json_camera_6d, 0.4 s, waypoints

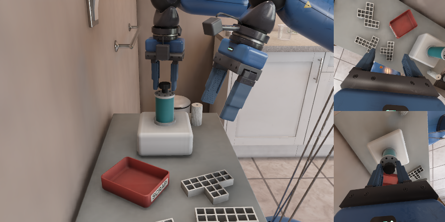R -5 -71 745, -1 91 41, 99 8 -15, 38. L 102 -12 545, -35 89 29, -29 -40 87, 76. Base. Camera 428, 1 -91 -41
{"right": {"position": [-0.005, -0.071, 0.745], "rotation": [0.167, -0.405, 0.899, 0.986, 0.078, -0.147], "gripper": 0.038}, "left": {"position": [0.102, -0.012, 0.545], "rotation": [-0.891, -0.215, -0.399, -0.293, -0.398, 0.870], "gripper": 0.076}, "base": [0.000, 0.000, 0.000]}

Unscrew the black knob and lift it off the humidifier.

{"right": {"position": [-0.006, -0.071, 0.745], "rotation": [0.869, -0.196, 0.455, 0.495, 0.363, -0.790], "gripper": 0.038}, "left": {"position": [0.102, -0.012, 0.545], "rotation": [-0.891, -0.215, -0.399, -0.293, -0.397, 0.870], "gripper": 0.076}, "base": [0.000, 0.000, 0.000]}
